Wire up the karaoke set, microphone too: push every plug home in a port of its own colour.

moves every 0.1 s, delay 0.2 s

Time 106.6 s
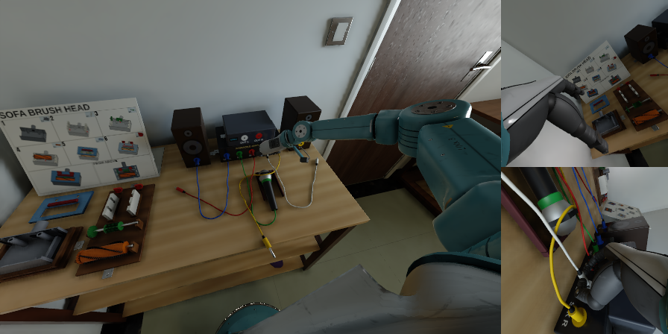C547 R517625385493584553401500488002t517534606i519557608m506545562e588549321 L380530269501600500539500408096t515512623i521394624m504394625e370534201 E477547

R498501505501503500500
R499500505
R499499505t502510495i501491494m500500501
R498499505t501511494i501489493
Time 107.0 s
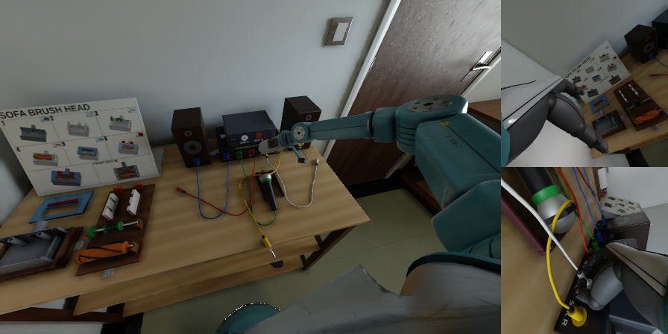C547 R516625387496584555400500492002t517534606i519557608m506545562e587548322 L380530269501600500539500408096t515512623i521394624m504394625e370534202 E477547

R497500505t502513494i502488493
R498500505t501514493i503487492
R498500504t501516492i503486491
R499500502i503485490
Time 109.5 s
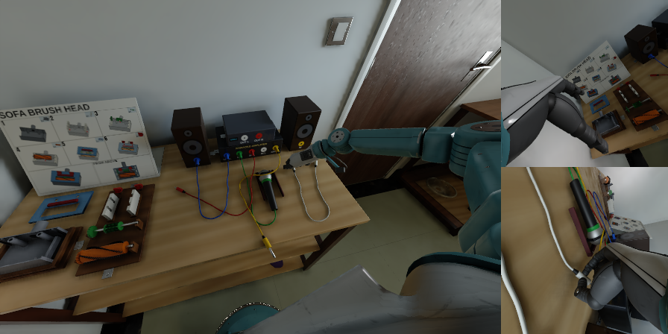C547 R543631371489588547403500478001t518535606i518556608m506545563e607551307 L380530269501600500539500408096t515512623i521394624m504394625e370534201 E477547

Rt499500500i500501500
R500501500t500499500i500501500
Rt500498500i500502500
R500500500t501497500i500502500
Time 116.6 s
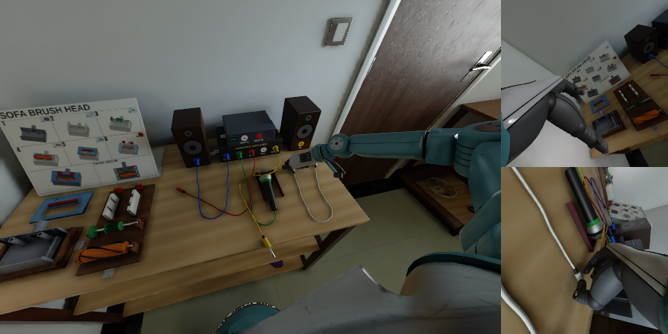C547 R545632371496588548400500492007t517531606i518563608m507543575e608551307 L380530270501600500539500408096t515512623i521394624m504394625e370534201 E477547

hold
hold
Rt500503500i500498500
Rt500505500i500495500
hold
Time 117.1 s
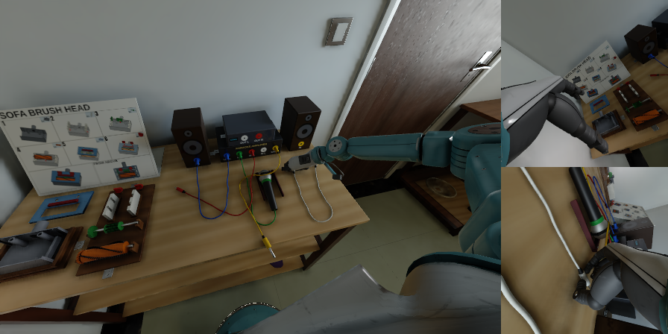C547 R545634371496588548400500492007t517531606i518563607m507543575e608552307 L380530270501600500539500408096t515512623i521394624m504394625e370534201 E477547

Ri500495500
Rt500498499i500499499
Rt501502498i501496498m500500498
Rt501506496i501494496m500500497
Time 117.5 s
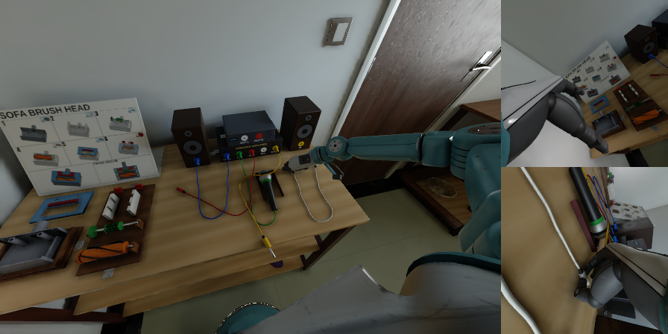C547 R545634371496588548400500492001t517535607i518559608m507543574e608552307 L380530270501600500539500408096t515512623i521394624m504394625e370534201 E477547

Rm500500497
Rt500504499i500496499m500500497
Rt500503499i500497499m500500497
Rm500500497
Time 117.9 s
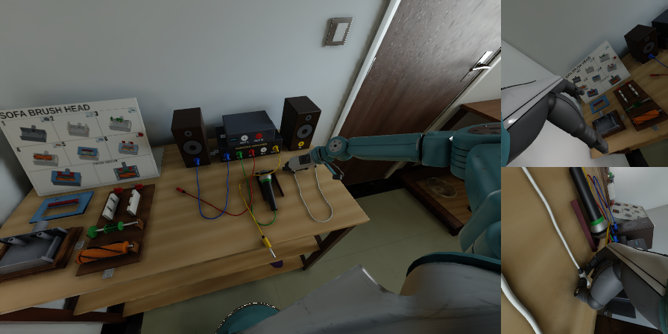C547 R545634371496588548400500492001t518535606i518558607m507543572e608552307 L380530270501600500539500408096t515512623i521394624m504394625e370534201 E477547

Rm500500497
Rm500500497
hold
R500497500m500500497
R499492500e500492502
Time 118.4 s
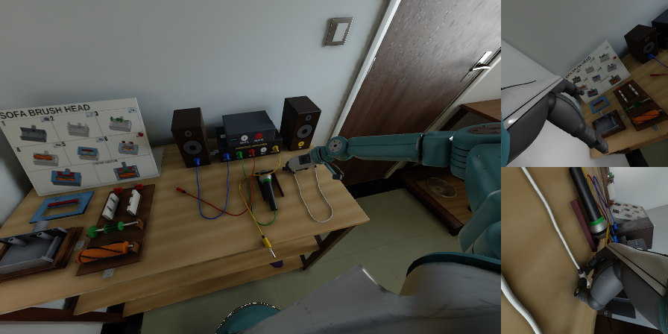C547 R545634371496588548400500492001t518535606i518558607m507543567e608552307 L380530270501600500539500408096t515512623i521394624m504394625e370534201 E477547

R496483501499499500500
R490476504499498500500i501496499m500501498
R479474507499496500500
R466476511498494500500
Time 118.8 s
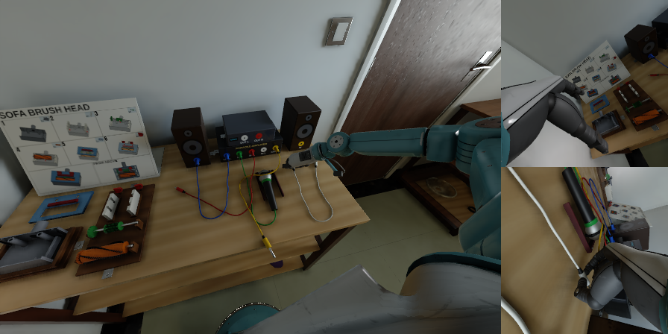C547 R543629372496588547400500491001t518535606i518558607m507543564e608549307 L380530269501600500539500408096t515512623i521394624m504394625e370534201 E477547

R457486515498492500500
R453498517498491499500
R459507516498492500500t500505498i500496498m500501500
R469512515498494500500
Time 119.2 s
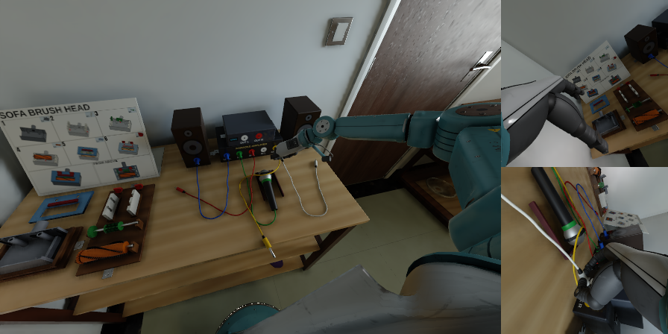C547 R528621377491589545402500481001t518535606i519557608m507544563e601547314 L380530269501600500539500408096t515512623i521394624m504394625e370534202 E477547

R482511511i501495497
R492506507500499500500t501505498i501496498e486504506
R498502504t501504498
hold
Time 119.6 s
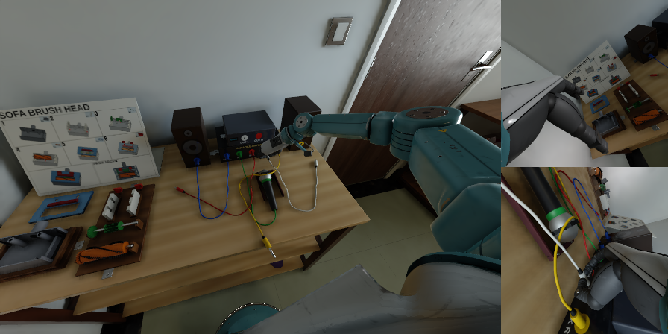C547 R517625382489590542403500474002t517535606i519557608m507545563e587552321 L380530269501600500539500408096t515512623i521394624m504394625e370534201 E477547

R500501500
hold
hold
R500500502
R500500505
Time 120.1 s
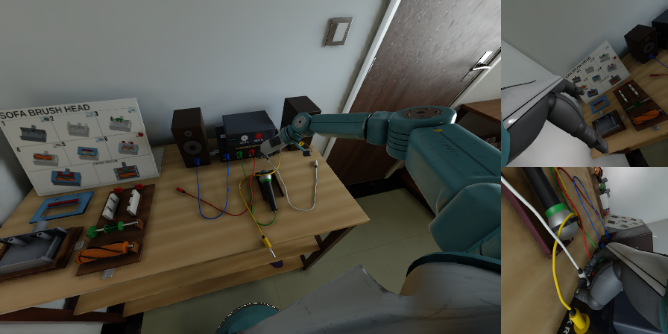C547 R516626383489590542404500474002t518535606i519557608m507545563e585552322 L380530270501600500539500408096t515512623i521394624m504394625e370534201 E477547

R499501506
R499500505
R499500504
R499499504
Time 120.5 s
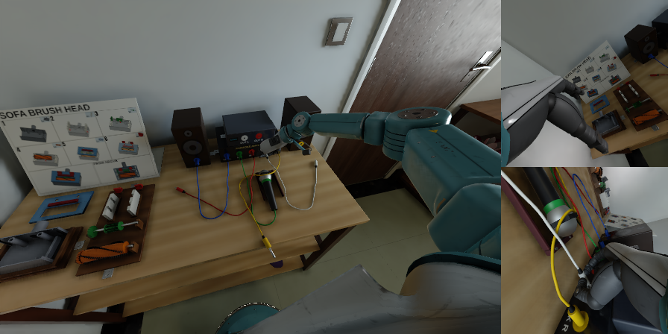C547 R516626385488590542404500474002t518535606i519557608m507545563e584553322 L380530270501600500539500408096t515512623i521394624m504394625e370534201 E477547

R499500503
R499499503
R499499502
hold
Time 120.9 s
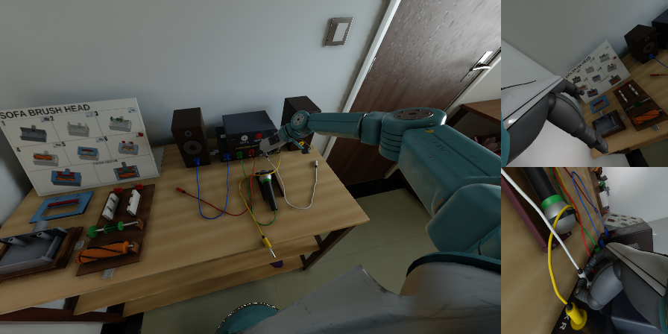C547 R516626386489590542404500474002t518535606i519557608m507545563e582554323 L380530270501600500539500408096t515512623i521394624m504394625e370534201 E477547

hold
R500500499
R501500497501500500500
R501500497503502500500
